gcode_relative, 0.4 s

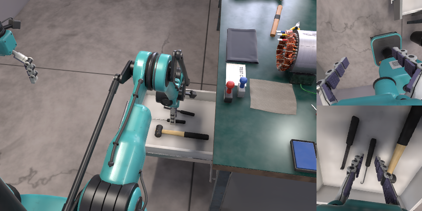R 663 -233 31, 0 0 -100, -100 0 0, 34. L 378 217 471, 0 0 -100, 0 -100 0, 116. Camera -210 -332 1086, 66 13 -74, 16 -99 -2

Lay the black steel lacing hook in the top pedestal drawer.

T1 G91 G1 X-0.3 Y-0.4 Z81.2
